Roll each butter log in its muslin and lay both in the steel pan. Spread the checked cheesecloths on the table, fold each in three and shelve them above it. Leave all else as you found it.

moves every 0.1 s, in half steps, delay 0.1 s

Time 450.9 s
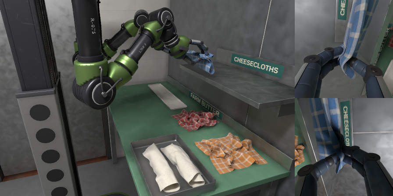C523 R556537456591529530528404509000t500487642i512502645m488504646e458551391 L539537509591529529473596491000t500505645i512491647m488492646e421551500

hold
hold
hold
hold
hold
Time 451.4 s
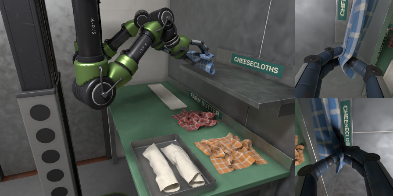C523 R557537456591529530528404509000t500487642i512502645m488504646e458551391 L540537508591529529472596491000t500505645i512491647m488492646e421551500

hold
hold
hold
hold
hold
hold
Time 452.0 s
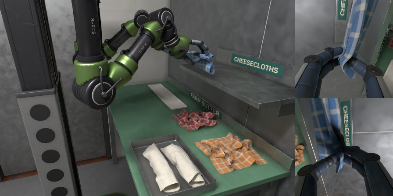C523 R557537456591529530528404509000t500487642i512502645m488504646e458551391 L539537508591529529472596491000t500505645i512491647m488492646e421551500

hold
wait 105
R509498504 L509498504
R523498509498500502500 L523498509498500502500
R542500515499500504500 L543500517499500504500
R558500520499500506500 L558502522497500507500
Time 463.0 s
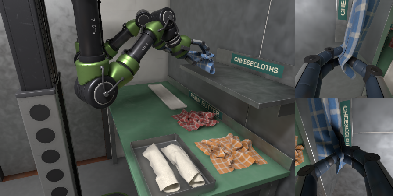C523 R559537457591530530528405510000t500487642i512502645m488504646e460551392 L542537509591530529472596491000t500505645i512491647m488492646e423551500

R567502524497500507500 L567502524497500507500
R569502525497500507500 L569502525497500507500
R567502524497500507500 L567502524499500506500
R565502524497500507500 L565502524499500506500
R564504522497500507500 L565504524498500509500
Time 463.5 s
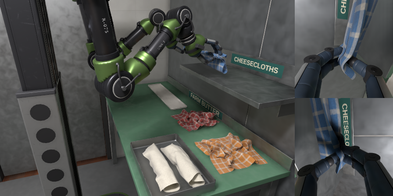C523 R573538462589535529533406511000t500487642i512502645m488504646e472550402 L556538514589535529467594489000t500505645i512491647m488492646e439551500

R566506522497500507500 L565504524498500509500
R569506524498500509500 L569506525498500509500
R573508525498500511500 L573508525496500511500
R577512526497500513500 L578512528495500513500
R580516527495500515500 L580514527495500513500
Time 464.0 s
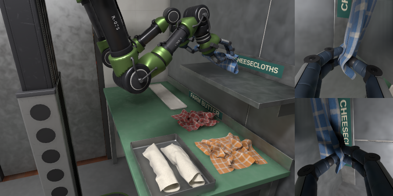C523 R589540467587541528539409513000t500487642i512502645m488504646e485547411 L572540520587541528461591487000t500505645i512491647m488492646e455547501

R577518526495500515500 L577518526495500513500
R569520524495500515500 L569520524495500513500
R549524516495500515500 L549524516495500515500
R529526510495500515500 L529526510496500517500
R511530504494500520500 L509530504494500520500
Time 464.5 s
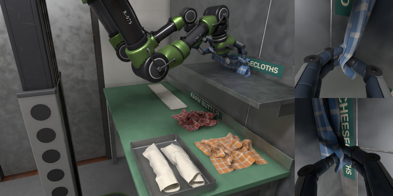C523 R604545473581552527549414516000t500487642i512502645m488504646e500540419 L587545525581552526451586484000t500505645i512491647m488492646e472541504

R502534500493500522500 L500532500493500522500
R498536498491500525500 L494536499491500525500
R496536499491500525500 L493536497491500525500
R491534498491500525500 L489538496491500525500
R487530495493500524500 L485534495493500524500
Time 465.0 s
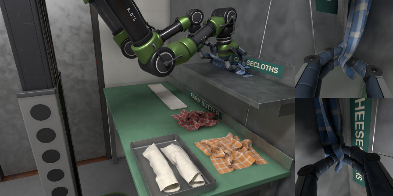C523 R604553473572566523563425520000t500487642i512502645m488503646e506536421 L587553525572566523437575480000t500505645i512491647m488492646e478537506

R485524495494500520500 L482528494495500522500
R484516493495500515500 L482522494495500515500
R488508494496500511500 L489512496496500509500
R493502497
hold
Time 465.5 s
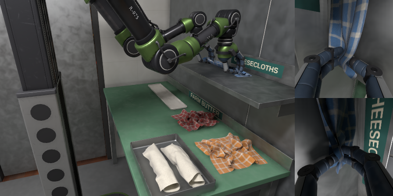C523 R602558472563575520572434523000t500487642i512502645m488503645e509534423 L584559524563575520429566477000t500505645i512491647m488492646e480535506

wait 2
L498498498
R496498499
L496498499
L496498499
hold
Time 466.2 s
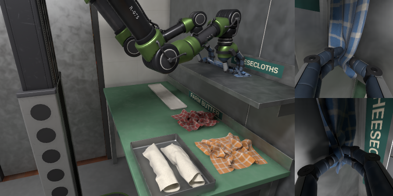C523 R602558472562576520572435523000t500487642i512502645m488503645e509533423 L584559524563575520428566477000t500505645i512491647m488492646e481535506

hold
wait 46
R496494499501500496500 L498492498501500496500
R496488499502500491500 L496486499503500493500
R496482499505500485500 L498478498505500487500
R498476498506500480500 L498472498506500482500
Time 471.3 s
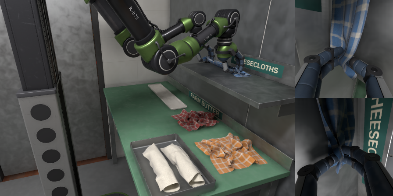C523 R601557472564574521570432523000t500487642i512502645m488503645e508534423 L584558524564574521430568477000t500505645i512491647m488492646e480536506

R499472496507500478500 L500468500507500478500
R501470496507500478500 L502466500507500478500
R502468498507500478500 L506466501507500478500
R506468499507500478500 L509466502507500478500
R513464503508500480500 L513464505508500480500
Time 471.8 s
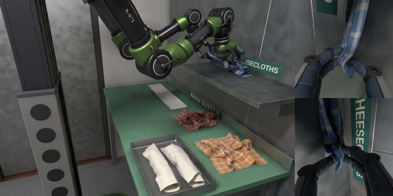C523 R602551472575562525559421519000t500487642i512502645m488503645e503538420 L585551524575562524441579481000t500505645i512491647m488492646e476538505

R522462505506500480500 L520460506508500480500
R529464510506500480500 L524464507506500480500
R533470511506500480500 L528470508506500480500
R531486511 L527486510
R529502510502500491500 L525502509502500491500
